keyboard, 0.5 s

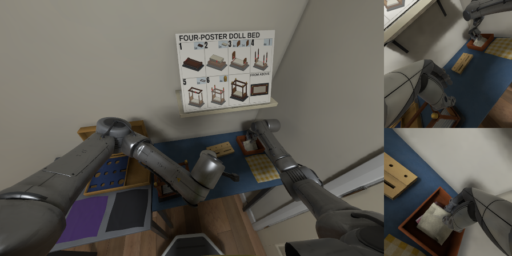R 425 735 592, 12 98 -16, -27 19 94, 0, tips 18 48 132, 26 62 135, 7 59 134, -11 46 60. L 77 551 283, 0 100 0, -13 0 -99, 32, tips 15 -27 134, 25 -74 136, 7 -74 135, -11 -43 71. Base. Head -4 45. Camera 783, 0 71 70, 100 0 0

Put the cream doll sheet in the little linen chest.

R> a1 f2 w3 i1
